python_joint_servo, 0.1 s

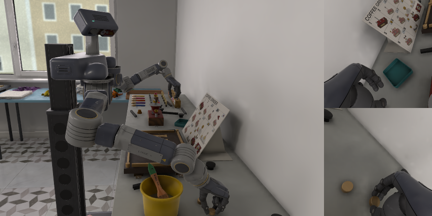R joints 85 82 -104 70 111 -42 -40, 481 -519 27, 1 0 -100, 98 22 1, 16, tips 15 30 124, 24 62 126, 6 62 125, -10 41 58, -21 40 52. L joints 71 76 -52 58 89 -93 -57, 493 501 180, 0 0 -100, -77 64 0, 21, tips 15 -29 124, 24 -65 126, 7 -65 126, -10 -40 66, -21 -39 60. Torso joints 529. Base. Camera 241 -1188 555, 10 96 -26, 100 -9 2
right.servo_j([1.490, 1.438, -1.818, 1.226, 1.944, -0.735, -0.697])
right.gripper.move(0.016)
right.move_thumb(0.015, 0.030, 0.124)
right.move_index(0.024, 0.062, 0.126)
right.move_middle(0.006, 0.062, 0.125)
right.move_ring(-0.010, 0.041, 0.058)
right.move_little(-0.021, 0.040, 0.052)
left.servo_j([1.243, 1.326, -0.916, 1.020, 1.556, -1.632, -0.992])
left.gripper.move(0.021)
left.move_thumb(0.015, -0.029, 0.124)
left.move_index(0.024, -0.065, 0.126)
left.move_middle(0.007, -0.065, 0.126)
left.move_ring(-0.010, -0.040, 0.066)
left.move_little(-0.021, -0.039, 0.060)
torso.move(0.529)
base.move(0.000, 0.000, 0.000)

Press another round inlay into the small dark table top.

right.servo_j([1.507, 1.496, -1.814, 1.352, 1.967, -0.758, -0.695])
right.gripper.move(0.002)
right.move_thumb(0.016, 0.043, 0.120)
right.move_index(0.022, 0.052, 0.123)
right.move_middle(0.006, 0.056, 0.123)
right.move_ring(-0.010, 0.041, 0.057)
left.servo_j([1.243, 1.328, -0.915, 1.019, 1.557, -1.633, -0.991])
left.move_thumb(0.015, -0.029, 0.125)
left.move_index(0.023, -0.064, 0.126)
torso.move(0.528)
